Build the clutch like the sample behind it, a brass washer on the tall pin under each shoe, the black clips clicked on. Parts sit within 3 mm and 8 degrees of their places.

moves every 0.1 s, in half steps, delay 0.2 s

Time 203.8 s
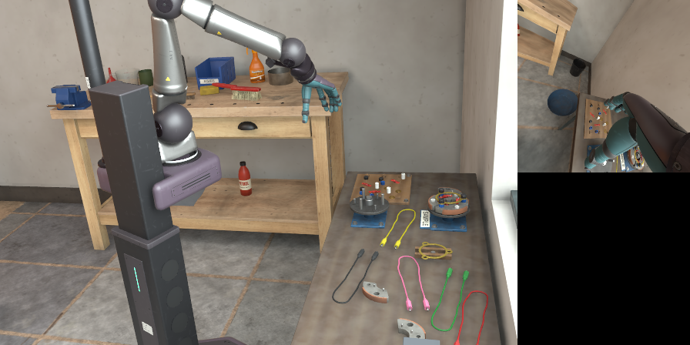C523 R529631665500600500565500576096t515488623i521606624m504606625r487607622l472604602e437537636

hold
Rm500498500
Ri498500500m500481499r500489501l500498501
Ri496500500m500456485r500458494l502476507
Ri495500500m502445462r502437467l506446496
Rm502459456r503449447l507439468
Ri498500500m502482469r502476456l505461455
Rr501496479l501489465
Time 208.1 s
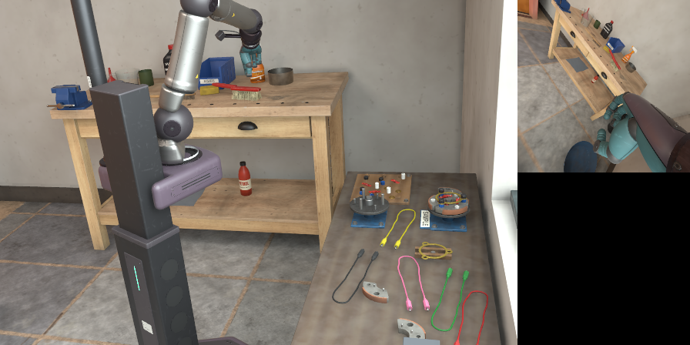C523 R479621755500600500487500599010t518529607i518565608m506543575r490540566l479539559e455541651

B510498450
B511498444
B512497438
B513496433
B514496428
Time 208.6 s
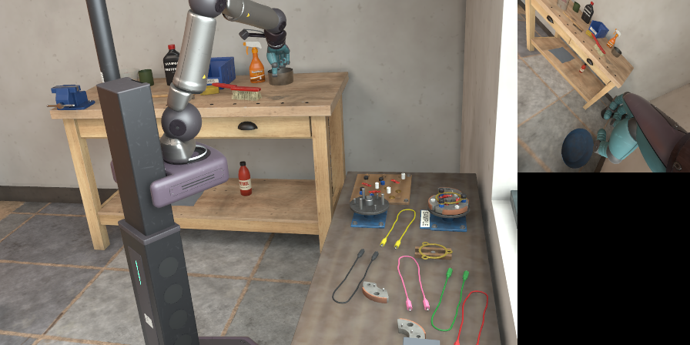C523 R501621746500600500503500600010t518529607i518565608m506543575r490540566l479539559e461541647

B515496425
B515496422
B516496420
B516496419
B516496419
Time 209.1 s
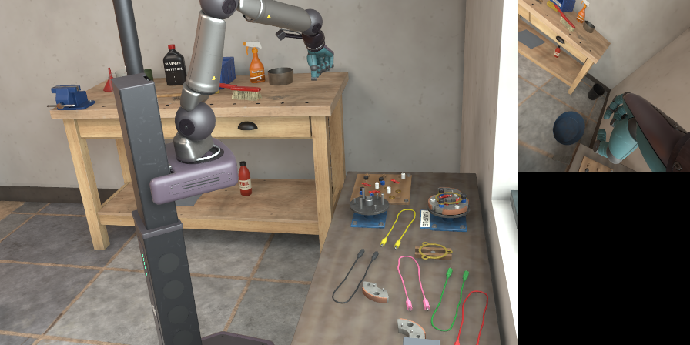C523 R535621722500600500530500595010t518529607i518565608m506543575r490540566l479539559e469541637

B515496420
B515496422
B515496425
B514496429
B513496433
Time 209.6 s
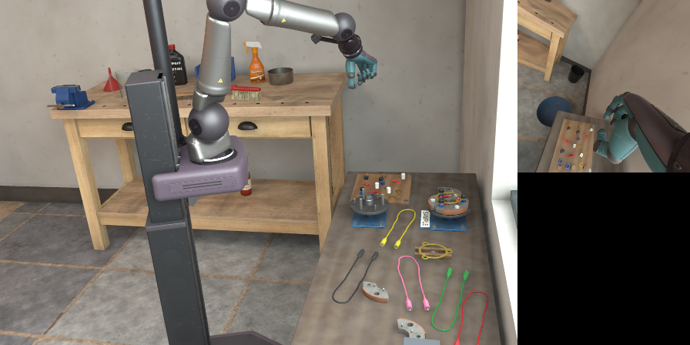C523 R565621682500600500560500580010t518529607i518565608m506543575r490540566l479539559e474541625

B512497439
B511497445
B509498452
B508498459
B506499467
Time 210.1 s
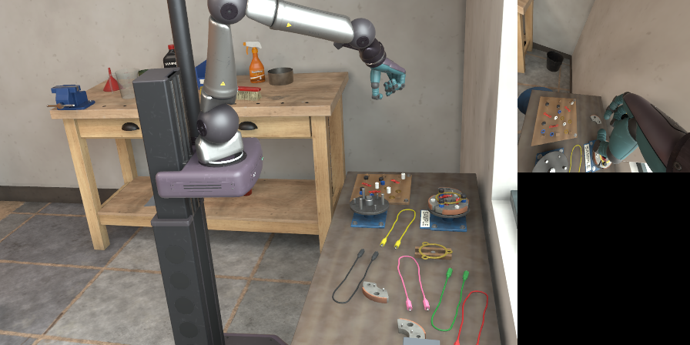C523 R577621649500600500577500564010t518529607i518565608m506543575r490540566l479539559e476541615

B505499475
B503499483
B502500492
hold
hold
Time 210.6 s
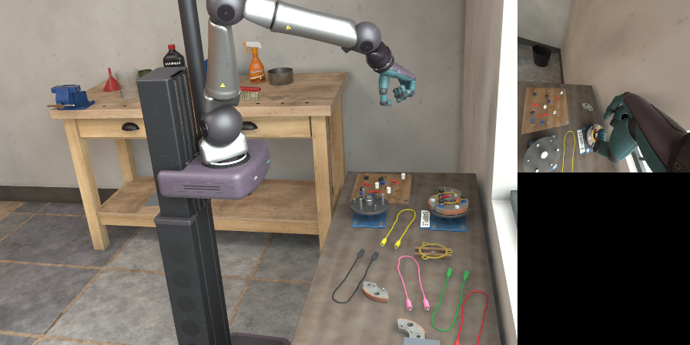C523 R580621634500600500583500555010t518529607i518565608m506543575r490540566l479539559e476541609

hold
hold
hold
R497502500
R497510500e500512500
R497524500e500526500
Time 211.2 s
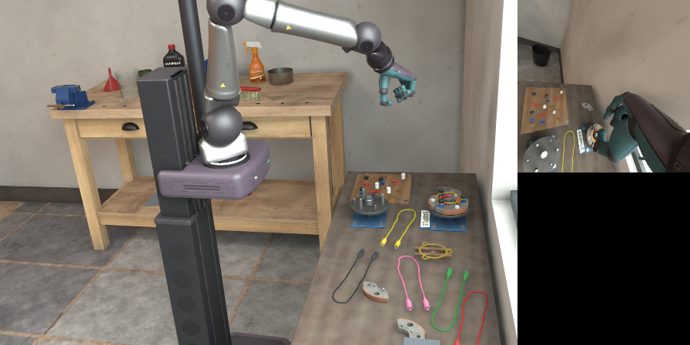C523 R580621634500600500583500555010t518529607i518565608m506543575r490540566l479539559e476541609

R497538500e498542501
R497552500e500552500
R497562500e503558498
R497568500e504560495
R497564500e502558496
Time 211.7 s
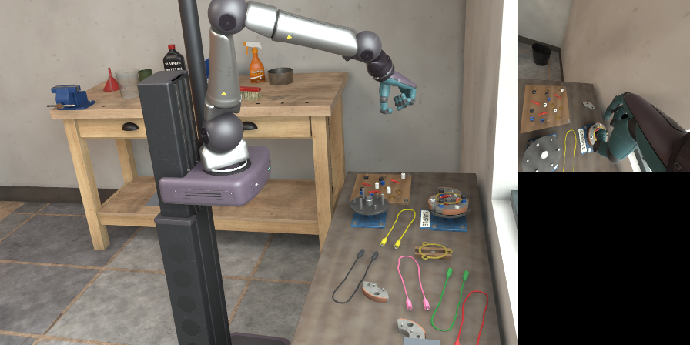C523 R580628634500600500583500555010t518529607i518565608m506543575r490540566l479539559e476546609

R497556500e500556500
R497554500e498556501
R497554500e498556501
R497556500e500558500
R497556500e500558500
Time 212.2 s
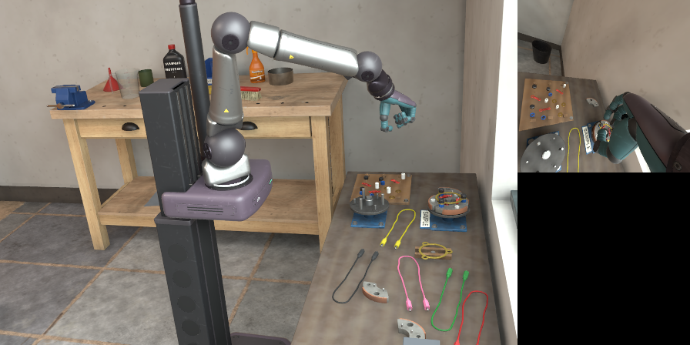C523 R580641634500600500583500555010t518529607i518565608m506543575r490540566l479539559e476558609

R497556500e500558500
R497556500e500558500
R497556500e500558500
R497556500e500558500
R497556500e500558500
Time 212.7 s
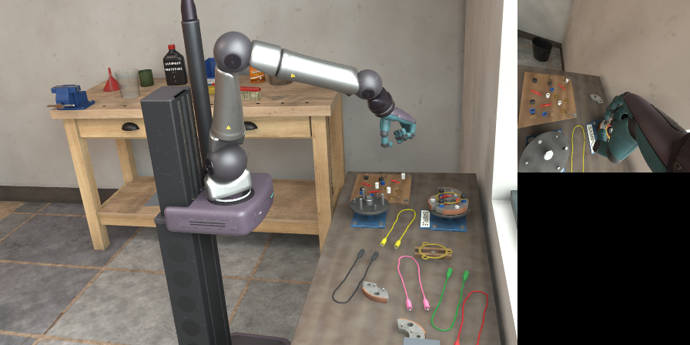C523 R580652634500600500583500555010t518529607i518565608m506543575r490540566l479539559e476569609

R497554500e498558501
R498556501e500558500
R498554501e498558501
R497548500e497556502
R497536500e496548505
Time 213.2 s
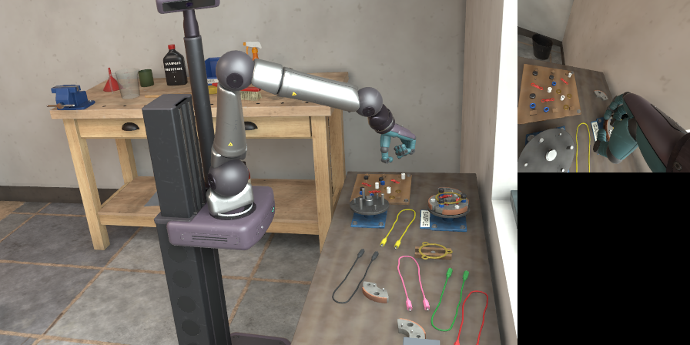C523 R580663634500600500583500555010t518529607i518565608m506543575r490540566l479539559e476581609

R497522500e496532505
Re498516501
hold
hold
R497490524500504500500t500501500i500499500
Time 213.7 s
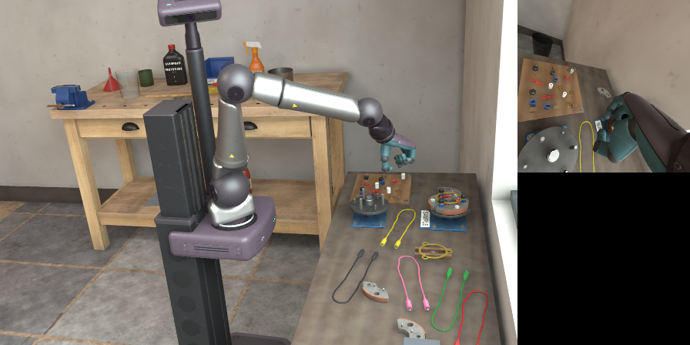C523 R580670634500600500583500555010t518529607i518565608m506543575r490540566l479539559e476589610

R500482552500508500500t500504499i500496499m500500499r500500499
R502480586500514500500t500501500i500499500r500501500
R505488611500520500500t500507497i501494497m500500498r500500499l500500499
R506506623500522500500t500499500i500501500m500500501r500500501l501500500
R506526623499524498500i500501501m500500501
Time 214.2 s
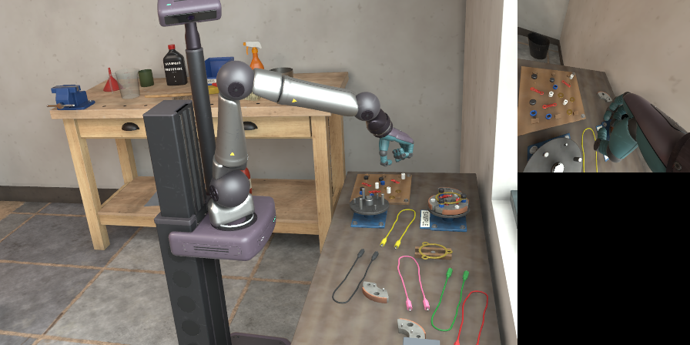C523 R581668643500600500586500551007t518531606i518563607m506543574r490540566l479539559e476588613

R505556607499524498500i499503502l500500501
R502586586500524497500
R502608562502524499500
R500618542502522499500
R497610524502518499500
